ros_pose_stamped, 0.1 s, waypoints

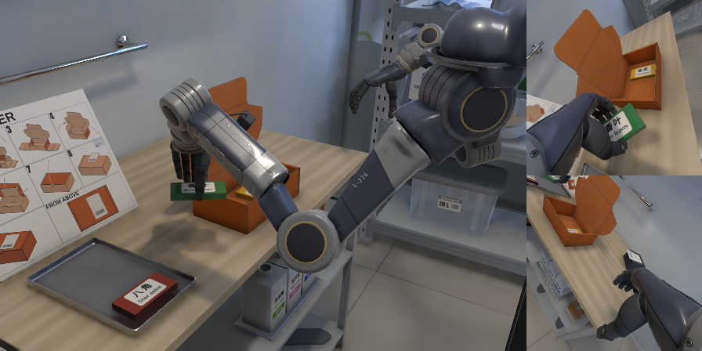R 393 -375 920, 9 4 -100, 90 43 10, 85, tips 15 -3 124, 21 96 125, 4 97 125, -13 97 122, -27 96 107. L 547 213 897, 0 1 -100, -57 82 1, 49, tips 15 -15 124, 21 -79 125, 4 -78 125, -12 -77 121, -27 -76 110. Base. Camera -22 970 1372, 44 -79 -43, -87 -50 2
right_pose: {position: {x: 0.3925, y: -0.3753, z: 0.9198}, orientation: {x: 0.530, y: 0.846, z: 0.042, w: 0.025}}
right_gripper: {position: 0.0849}
right_thumb: {thumb_x: 0.0151, thumb_y: -0.0033, thumb_z: 0.1243}
right_index: {index_x: 0.0212, index_y: 0.0964, index_z: 0.1252}
right_middle: {middle_x: 0.0037, middle_y: 0.0968, middle_z: 0.1254}
right_ring: {ring_x: -0.0128, ring_y: 0.0973, ring_z: 0.1218}
right_little: {little_x: -0.0270, little_y: 0.0960, little_z: 0.1065}
left_pose: {position: {x: 0.5468, y: 0.2126, z: 0.8970}, orientation: {x: -0.301, y: 0.954, z: 0.003, w: 0.000}}
left_gripper: {position: 0.0491}
left_thumb: {thumb_x: 0.0152, thumb_y: -0.0146, thumb_z: 0.1244}
left_index: {index_x: 0.0213, index_y: -0.0789, index_z: 0.1251}
left_middle: {middle_x: 0.0040, middle_y: -0.0784, middle_z: 0.1251}
left_ring: {ring_x: -0.0124, ring_y: -0.0774, ring_z: 0.1214}
left_little: {little_x: -0.0270, little_y: -0.0756, little_z: 0.1096}
base: {forward: 0.0000, left: 0.0000, turn_left: 0.000}

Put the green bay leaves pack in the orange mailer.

right_pose: {position: {x: 0.3925, y: -0.3754, z: 0.9196}, orientation: {x: 0.529, y: 0.847, z: 0.040, w: 0.024}}
right_gripper: {position: 0.0845}
right_thumb: {thumb_x: 0.0154, thumb_y: -0.0021, thumb_z: 0.1240}
right_index: {index_x: 0.0212, index_y: 0.0965, index_z: 0.1252}
right_middle: {middle_x: 0.0038, middle_y: 0.0972, middle_z: 0.1254}
right_ring: {ring_x: -0.0128, ring_y: 0.0974, ring_z: 0.1217}
right_little: {little_x: -0.0274, little_y: 0.0977, little_z: 0.1063}
left_pose: {position: {x: 0.5405, y: 0.1427, z: 0.8936}, orientation: {x: -0.156, y: 0.988, z: -0.002, w: -0.001}}
left_gripper: {position: 0.0348}
left_thumb: {thumb_x: 0.0157, thumb_y: -0.0366, thumb_z: 0.1204}
left_index: {index_x: 0.0211, index_y: -0.0665, index_z: 0.1232}
left_middle: {middle_x: 0.0041, middle_y: -0.0722, middle_z: 0.1241}
left_ring: {ring_x: -0.0127, ring_y: -0.0733, ring_z: 0.1210}
left_little: {little_x: -0.0271, little_y: -0.0754, little_z: 0.1096}
base: {forward: 0.0001, left: -0.0001, turn_left: -0.001}
